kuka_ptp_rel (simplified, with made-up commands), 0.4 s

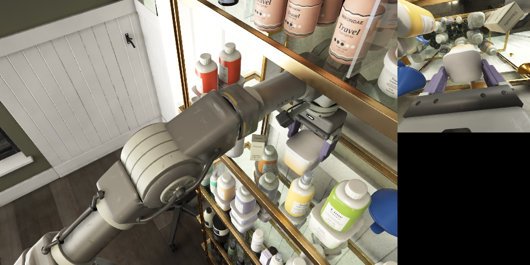R joints -30 49 9 43 -6 86 -4, 568 356 77, 3 3 -100, -64 76 0, 79. Torso joints 369. Camera 377 -79 602, -10 66 -74, 100 7 -7

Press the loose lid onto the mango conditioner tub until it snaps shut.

PTP_REL {A1 0.15, A2 -0.25, A3 0.00, A4 1.92, A5 0.02, A6 -1.65, A7 0.05}
GRIP(71.0)
